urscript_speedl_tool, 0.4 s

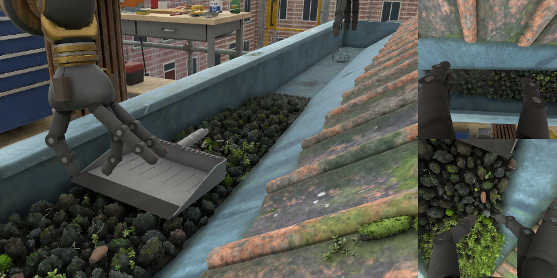R -173 262 544, 10 97 -21, 98 -13 -17, 35, tips 0 -30 145, 23 103 129, 0 22 147, -23 103 129. L 398 149 1255, 0 100 0, -49 0 -87, 126, tips 0 76 145, 23 -74 147, 0 -74 147, -23 -74 147. Camera 1195, 0 38 93, 100 0 0

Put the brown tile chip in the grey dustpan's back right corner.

speedl(in_tool([-0.026, 0.010, 0.015, 0.01, -0.04, 0.10]), a=5) # right
rq_move(235) # right
set_thumb([0.000, 0.026, -0.009]) # right
set_index([0.000, -0.006, 0.006]) # right
set_middle([0.000, -0.043, -0.015]) # right
set_ring([0.000, -0.006, 0.006]) # right
speedl(in_tool([0.000, 0.000, 0.000, 0.00, 0.00, 0.00]), a=5) # left
rq_move(0) # left
set_thumb([0.000, 0.000, 0.000]) # left
set_index([0.000, 0.000, 0.000]) # left
set_middle([0.000, 0.000, 0.000]) # left
set_ring([0.000, 0.000, 0.000]) # left
